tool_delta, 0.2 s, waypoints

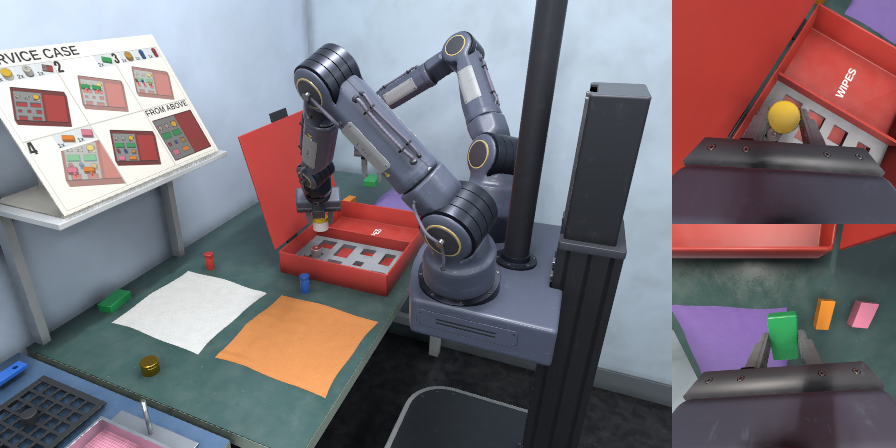R 105 546 1533, 0 100 0, -94 0 35, 39. L -56 546 1211, 0 82 57, 100 -1 1, 43. Base. Camera 657, -1 42 91, 100 3 0

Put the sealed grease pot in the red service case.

R501500499501500500498 L505510528498499504497 B500500500
